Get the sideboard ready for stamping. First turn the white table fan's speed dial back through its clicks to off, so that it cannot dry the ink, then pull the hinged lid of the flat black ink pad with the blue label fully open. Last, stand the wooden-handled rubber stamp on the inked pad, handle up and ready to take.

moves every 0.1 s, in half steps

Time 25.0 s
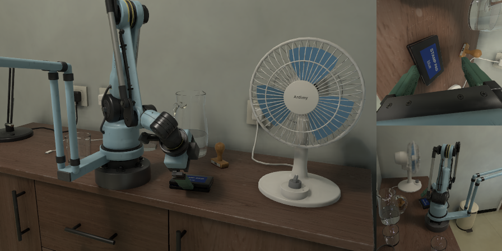C515 R502594489528571564517431570093

R504478514
R505472516
R504470518
R504470518
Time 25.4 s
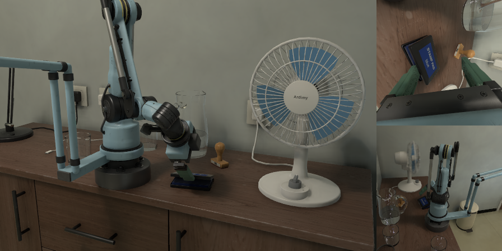C515 R503589492528572564517431570093

R503480511
hold
hold
hold
R504490514
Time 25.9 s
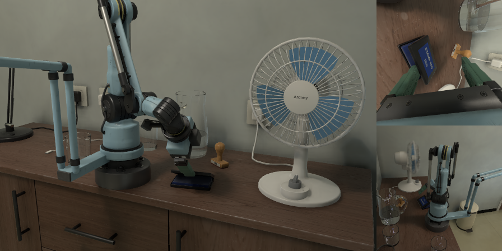C515 R503587493528572564517431570093

R506478525
R507472536
R509474537
R510478541
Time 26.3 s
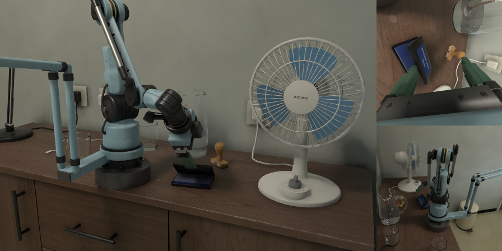C515 R504583497528572564517431570093

R512480546
R512482552
R513488555
R513496557
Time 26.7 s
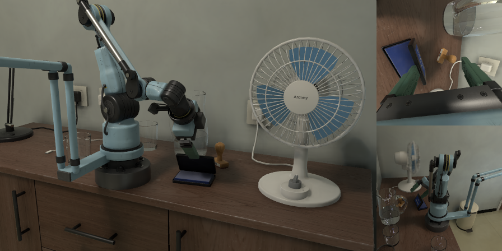C515 R506579508528572564517431570093

R515502558
R515508558
R512512552
R508510534
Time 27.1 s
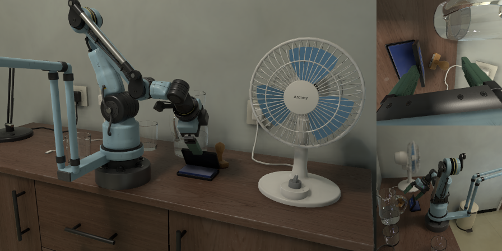C515 R509581518528572564517431570093

hold
R501500503
hold
hold
R510484501499496497500
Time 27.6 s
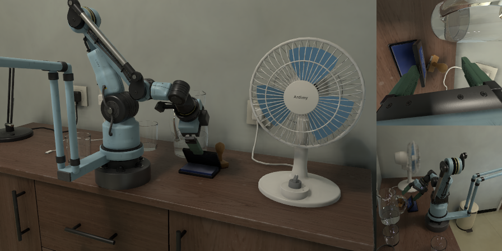C515 R509581520528572564517431570093

R518470502494490492495
R522474503486478479500
R520492502480466466500
R518504502476456458500
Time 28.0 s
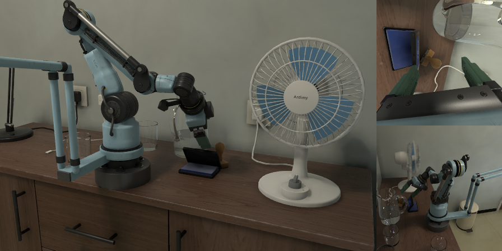C515 R513577521529573562495437577091

R516508501473454455500
R515510501472454457495
R513512500472454457500
R515510501472454457495
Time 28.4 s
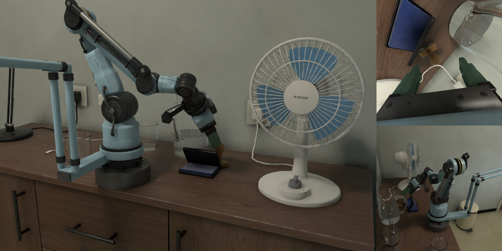C515 R516579521532575558455458579078

R515510501472454457500
R515510501471454459495
R515512501471454461500
R510510501473460466497
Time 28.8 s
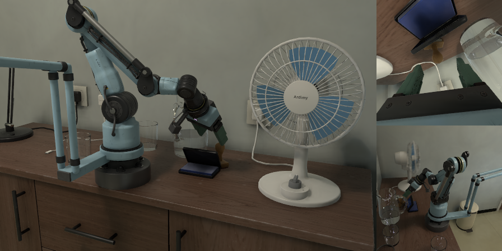C515 R519581521535576554425488566070

R508508501480468472500
R506504500489480484500
hold
R500500500
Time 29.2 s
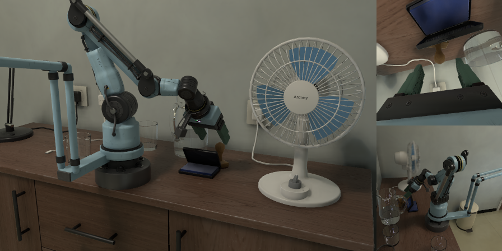C515 R520582521537577553418500557070

hold
hold
R495494496505510510495
R489488490511522523500
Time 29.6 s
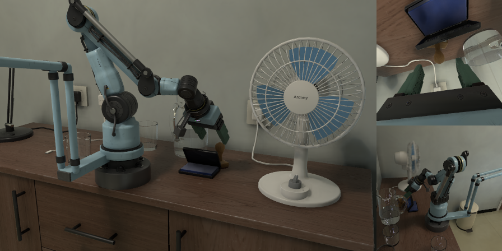C515 R519582521536577553420496559070

R482482484518534535500
R478480478520542542500
R477480475520546547495
R475484475520550547500
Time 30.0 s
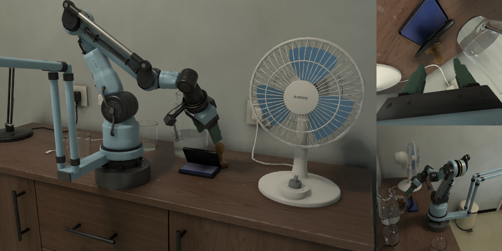C515 R515578517529579554443469576060

R475492473518552546495
R475502473517552544500
R481512475517552544495
R484518478517554544500
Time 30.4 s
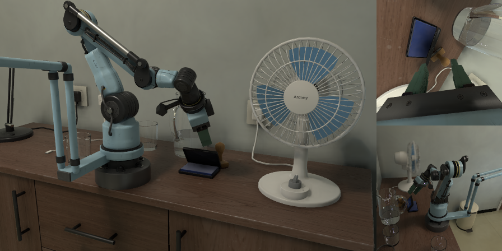C515 R511578512524580554478450584050

R487524483516556541495
R490526486515554539500
R493524489512548533497
R496518492510538528500
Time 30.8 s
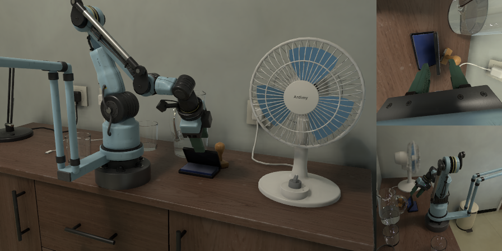C515 R509582510523581554521442579042

R497512495505524516500
hold
hold
hold
R508520515499498502497
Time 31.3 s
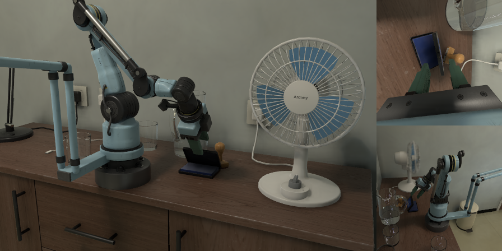C515 R509584509522582553533442575042

R515540530497498501500
R517546533
R511536525
R506522515500500500497
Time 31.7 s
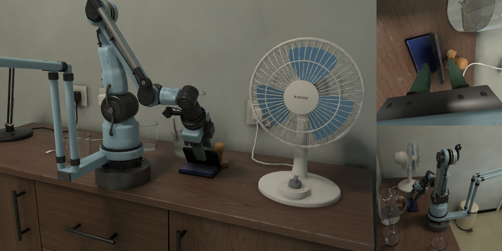C515 R511591514521582553533443576039

hold
R500502500500500500497
hold
R500500500500500500497
